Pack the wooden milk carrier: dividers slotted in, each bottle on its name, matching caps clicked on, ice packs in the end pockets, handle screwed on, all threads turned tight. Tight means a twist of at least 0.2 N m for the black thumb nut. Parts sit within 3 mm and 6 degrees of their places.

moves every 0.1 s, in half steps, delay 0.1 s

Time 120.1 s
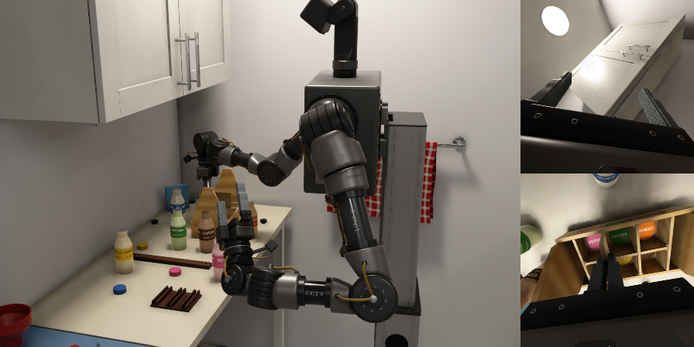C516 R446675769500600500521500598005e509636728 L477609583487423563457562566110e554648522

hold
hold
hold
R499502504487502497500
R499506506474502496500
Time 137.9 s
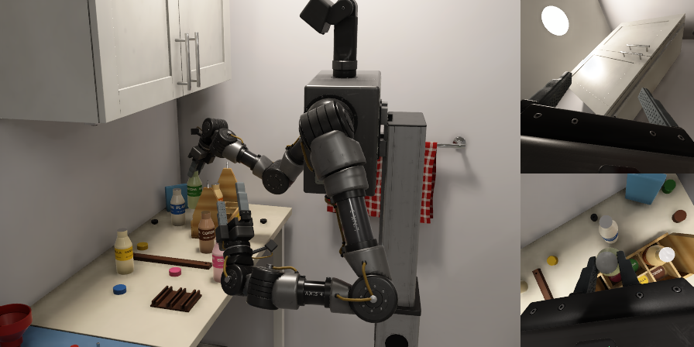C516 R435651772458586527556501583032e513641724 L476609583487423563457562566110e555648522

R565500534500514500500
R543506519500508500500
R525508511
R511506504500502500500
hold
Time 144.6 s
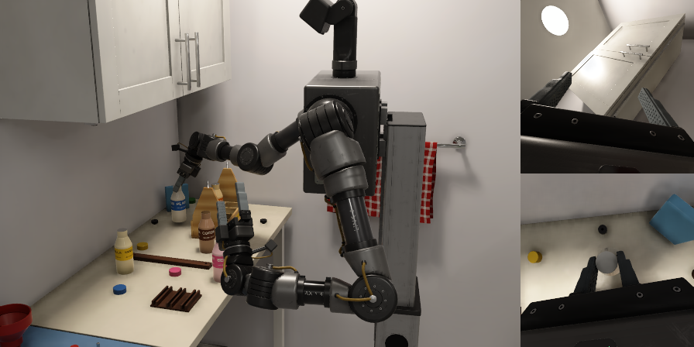C516 R414668783451587509517500599032e493624722 L476609583487424563457562566110e555648522

R550424433500512500500
R566442423500514502500
R579456426500516502500
R592470436498516500500e595570503
R602478446498516500500
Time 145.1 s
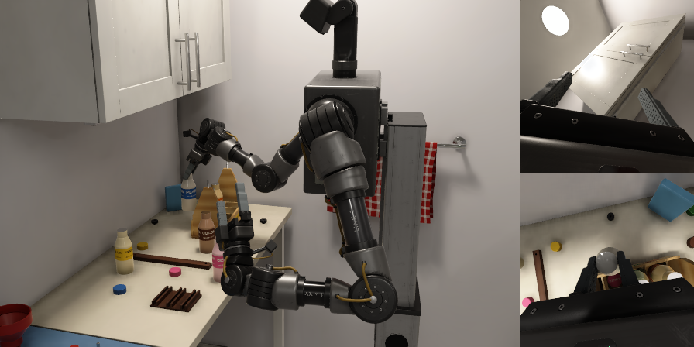C516 R427653769452586514527499596032e504638715 L476609583487423563457561566110e554648522

R608488461500514500500
R606494471500512500500
R594500482500510500500
R576506493500508500500
R553510498500506500500
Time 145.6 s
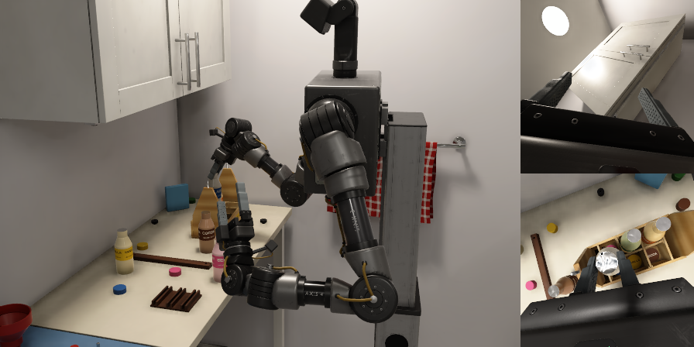C516 R454650759453586520538500592032e528650719 L477609583487423563457562566110e554648522

R531512499
R512508499
hold
hold
hold
R502504500500500498500
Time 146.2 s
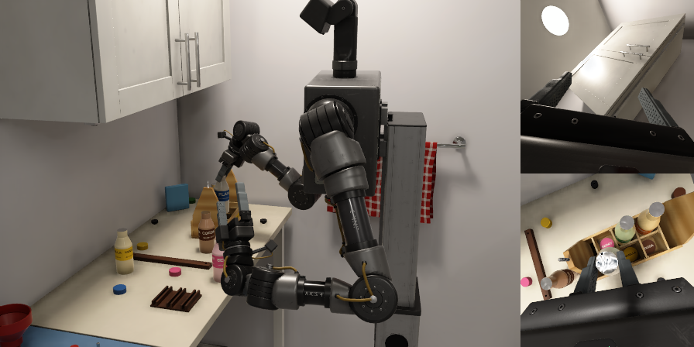C516 R459653759454586520540500592032e535653718 L476609583487423563457562566110e555648522

R502512500
R502522500498500499500
R502526500
R501530498
R501536498
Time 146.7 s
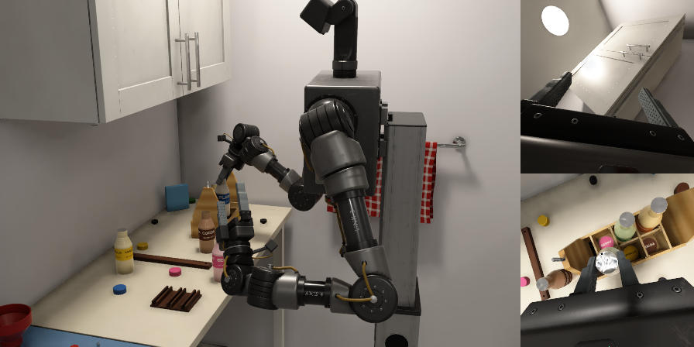C516 R459656759455587519540501592032e535654716 L477609583487423563457562566110e555648522

R502546500
R502556500
R500552498
R501544498
R502526500
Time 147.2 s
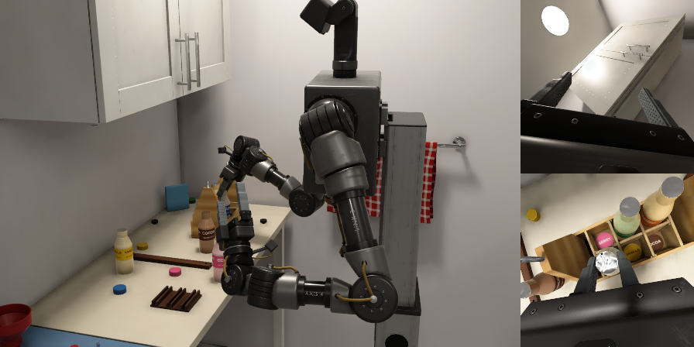C516 R459669759455587519540500592032e535656705 L477609583487423563457562566110e555648522

R502514500500500498515
R500504500
hold
hold
hold
